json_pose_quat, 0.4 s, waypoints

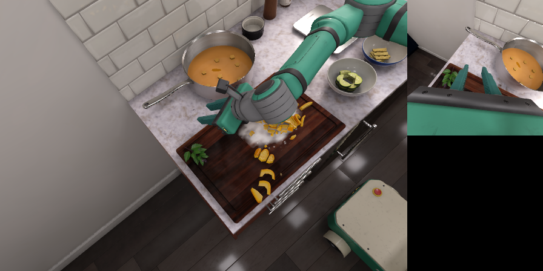R 618 476 136, 66 25 -71, 35 -94 0, 41. Camera 262 646 784, 42 -16 -89, -62 -77 -15
{"arm": {"position": [0.618, 0.476, 0.136], "rotation": [0.069, -0.910, -0.162, -0.375], "gripper": 0.041}}

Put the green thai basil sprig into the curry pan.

{"arm": {"position": [0.548, 0.557, 0.081], "rotation": [0.045, -0.916, -0.114, -0.381], "gripper": 0.054}}
